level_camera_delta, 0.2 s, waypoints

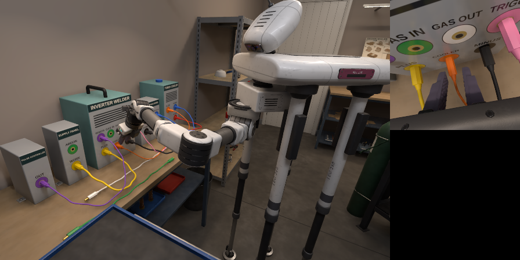R -322 443 893, -48 82 31, 54 -1 84, 24. Base. Camera 558, 1 39 92, 100 -3 0

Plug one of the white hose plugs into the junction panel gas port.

R543487493500517500500 B500500500
